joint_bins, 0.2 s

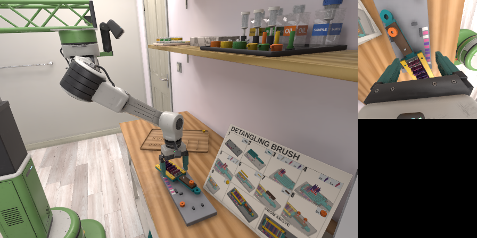R joints 91 95 -129 122 71 -54 -59, 621 -307 84, 0 0 -100, -100 -6 0, 91. Torso joints 542. Base. Camera 412 -997 620, 30 87 -38, 94 -34 -4

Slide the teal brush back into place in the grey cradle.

122 128 125 137 120 127 118 246 128 128 128 128
